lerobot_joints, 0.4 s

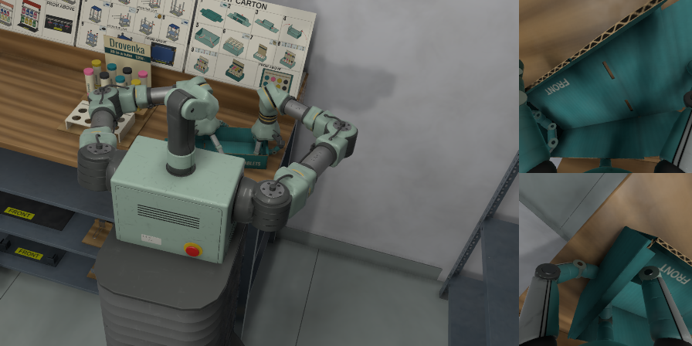R joints 87 27 -92 89 -126 105 105, 538 -127 9, 0 0 -100, -24 97 0, 4, tips 0 -18 132, 6 3 131, -5 3 131. L joints 76 26 -76 102 -134 106 144, 495 44 19, 5 -21 -98, -23 95 -22, 142, tips 0 109 127, 96 -55 128, -94 -54 130. Torso joints 317. Base. Camera -884 -283 1232, 73 8 -68, 20 -97 11
{"right_j1.pos": 87.2, "right_j2.pos": 27.3, "right_j3.pos": -91.8, "right_j4.pos": 89.2, "right_j5.pos": -125.7, "right_j6.pos": 104.9, "right_j7.pos": 104.9, "right_grip.pos": 3, "right_thumb_x.pos": 0.0, "right_thumb_y.pos": -18.0, "right_thumb_z.pos": 132.2, "right_index_x.pos": 5.5, "right_index_y.pos": 2.9, "right_index_z.pos": 131.2, "right_middle_x.pos": -5.1, "right_middle_y.pos": 2.9, "right_middle_z.pos": 131.0, "left_j1.pos": 76.5, "left_j2.pos": 25.7, "left_j3.pos": -76.1, "left_j4.pos": 101.7, "left_j5.pos": -133.6, "left_j6.pos": 105.9, "left_j7.pos": 143.7, "left_grip.pos": 100, "left_thumb_x.pos": 0.0, "left_thumb_y.pos": 109.1, "left_thumb_z.pos": 126.9, "left_index_x.pos": 95.7, "left_index_y.pos": -55.2, "left_index_z.pos": 128.4, "left_middle_x.pos": -93.5, "left_middle_y.pos": -53.9, "left_middle_z.pos": 130.1, "t1.pos": 316.8, "forward.pos": 0.0, "left.pos": 0.0, "turn_left.pos": 0.0}

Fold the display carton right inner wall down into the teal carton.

{"right_j1.pos": 87.0, "right_j2.pos": 27.4, "right_j3.pos": -92.0, "right_j4.pos": 88.7, "right_j5.pos": -125.7, "right_j6.pos": 104.8, "right_j7.pos": 104.5, "right_grip.pos": 5, "right_thumb_x.pos": 0.0, "right_thumb_y.pos": -20.6, "right_thumb_z.pos": 131.6, "right_index_x.pos": 7.4, "right_index_y.pos": 3.8, "right_index_z.pos": 130.5, "right_middle_x.pos": -6.7, "right_middle_y.pos": 3.8, "right_middle_z.pos": 130.3, "left_j1.pos": 73.2, "left_j2.pos": 27.3, "left_j3.pos": -74.0, "left_j4.pos": 102.8, "left_j5.pos": -133.3, "left_j6.pos": 102.2, "left_j7.pos": 143.5, "left_grip.pos": 100, "left_thumb_x.pos": 0.0, "left_thumb_y.pos": 101.2, "left_thumb_z.pos": 132.3, "left_index_x.pos": 97.1, "left_index_y.pos": -56.1, "left_index_z.pos": 126.8, "left_middle_x.pos": -96.0, "left_middle_y.pos": -55.4, "left_middle_z.pos": 127.5, "t1.pos": 316.3, "forward.pos": 0.0, "left.pos": 0.1, "turn_left.pos": 0.0}
